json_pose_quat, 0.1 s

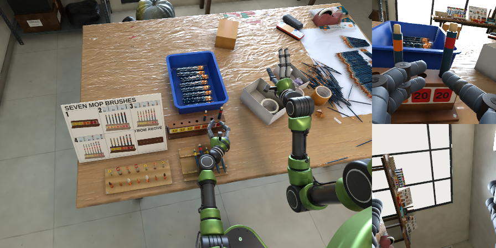R 598 -462 1160, 88 -41 26, -24 11 97, 126, tips 0 -75 146, 12 74 147, -12 74 147. L 615 -218 870, 83 -54 -12, -54 -84 4, 19, tips 0 19 145, 12 -18 147, -12 -18 147. Base. Camera 195 296 1912, 41 -32 -85, -57 -82 3
{"right": {"position": [0.598, -0.462, 1.160], "rotation": [0.669, 0.513, 0.328, 0.427], "gripper": 0.126, "thumb": [0.000, -0.075, 0.146], "index": [0.012, 0.074, 0.147], "middle": [-0.012, 0.074, 0.147]}, "left": {"position": [0.615, -0.218, 0.870], "rotation": [0.200, 0.722, -0.199, 0.632], "gripper": 0.019, "thumb": [0.000, 0.019, 0.145], "index": [0.012, -0.018, 0.147], "middle": [-0.012, -0.018, 0.147]}, "base": [0.000, 0.000, 0.000]}

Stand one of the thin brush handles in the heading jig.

{"right": {"position": [0.598, -0.462, 1.159], "rotation": [0.669, 0.512, 0.328, 0.427]}, "left": {"position": [0.605, -0.190, 0.876], "rotation": [0.211, 0.784, -0.207, 0.546], "index": [0.012, -0.017, 0.147]}}
